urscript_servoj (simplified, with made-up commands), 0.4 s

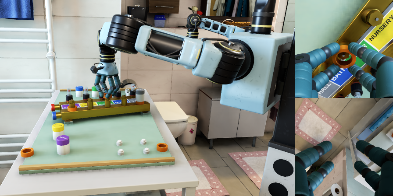R joints 96 63 -80 99 -85 104 127, 473 -309 188, 0 0 -100, -1 100 0, 34, tips 18 -25 131, 19 25 131, -19 25 131, -19 -24 131. L joints 108 37 -113 80 -74 81 47, 552 212 113, 0 0 -100, 99 14 0, 11, tips 19 13 130, 19 -13 130, -19 -13 130, -19 14 130. Torso joints 663. Base. Camera -203 913 432, 59 -75 -31, -78 -63 4
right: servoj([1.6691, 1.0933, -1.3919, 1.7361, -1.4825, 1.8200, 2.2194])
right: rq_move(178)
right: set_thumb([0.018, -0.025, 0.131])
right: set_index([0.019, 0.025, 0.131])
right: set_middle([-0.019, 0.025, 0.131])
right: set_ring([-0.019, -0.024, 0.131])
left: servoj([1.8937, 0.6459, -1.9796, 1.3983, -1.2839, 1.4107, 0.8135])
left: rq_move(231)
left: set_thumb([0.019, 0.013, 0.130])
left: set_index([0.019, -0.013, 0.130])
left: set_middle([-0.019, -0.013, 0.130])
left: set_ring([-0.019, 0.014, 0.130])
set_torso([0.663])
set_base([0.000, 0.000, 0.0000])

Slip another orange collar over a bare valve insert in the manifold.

right: rq_move(179)
right: set_middle([-0.019, 0.024, 0.131])
left: servoj([1.8445, 0.6441, -1.9949, 1.4014, -1.3113, 1.3572, 0.8202])
left: rq_move(255)
left: set_thumb([0.018, 0.006, 0.127])
left: set_index([0.019, -0.001, 0.125])
left: set_middle([-0.019, 0.001, 0.124])
left: set_ring([-0.019, 0.000, 0.124])
set_base([0.000, 0.000, 0.0001])
